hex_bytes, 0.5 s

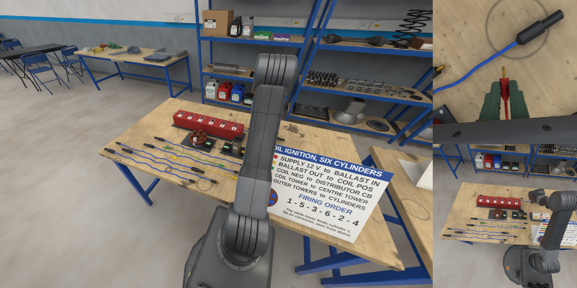R 313 599 703, 16 97 21, 65 6 -76, 11. Base. Head 22 44. Camera 658, 0 70 72, 100 0 0

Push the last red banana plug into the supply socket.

7CC9DD69B93C4C8AE2FFF800800800800800
